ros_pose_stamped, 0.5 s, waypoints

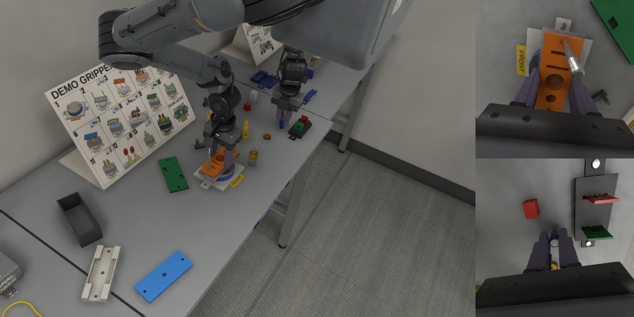R 191 -310 30, 0 0 -100, -100 -9 0, 17. L 243 -1 60, 0 0 -100, 100 0 0, 46. Base. Camera -190 706 858, 34 -64 -69, -84 -54 8
right_pose: {position: {x: 0.1913, y: -0.3095, z: 0.0300}, orientation: {x: 0.738, y: -0.675, z: 0.002, w: 0.000}}
right_gripper: {position: 0.0171}
left_pose: {position: {x: 0.2432, y: -0.0008, z: 0.0600}, orientation: {x: 0.708, y: 0.706, z: 0.000, w: 0.000}}
left_gripper: {position: 0.0460}
base: {forward: 0.0000, left: 0.0000, turn_left: 0.000}

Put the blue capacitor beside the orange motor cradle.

right_pose: {position: {x: 0.1912, y: -0.3095, z: 0.0310}, orientation: {x: 0.738, y: -0.675, z: 0.002, w: 0.000}}
right_gripper: {position: 0.0078}
left_pose: {position: {x: 0.2432, y: -0.0007, z: 0.0609}, orientation: {x: 0.708, y: 0.706, z: 0.001, w: 0.001}}
left_gripper: {position: 0.0700}
base: {forward: 0.0001, left: 0.0000, turn_left: 0.000}
